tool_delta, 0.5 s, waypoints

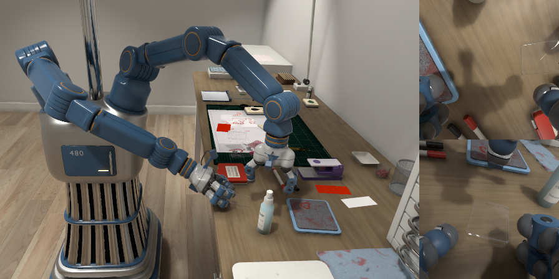R 80 562 800, 88 42 -22, -15 -19 -97, 52, tips 0 -39 116, 15 34 117, -16 38 118. L 196 503 779, 0 100 -1, -95 0 30, 79, tips 0 52 116, 15 -49 117, -15 -50 118. Camera 1345, 2 44 90, 100 -5 0

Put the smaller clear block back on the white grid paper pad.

R491499431500500500504t500499500i500505500m500501499 L509533507500500496490t500494500i500505500m500505500
